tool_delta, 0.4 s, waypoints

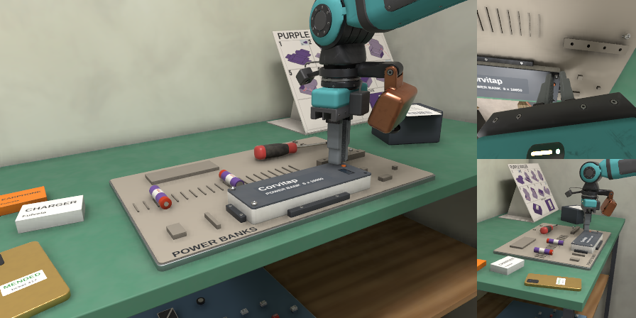R 165 207 613, 0 100 -1, 67 0 74, 14. Camera 1106, -2 32 95, 100 5 0

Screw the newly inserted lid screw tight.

R501500498501500392499
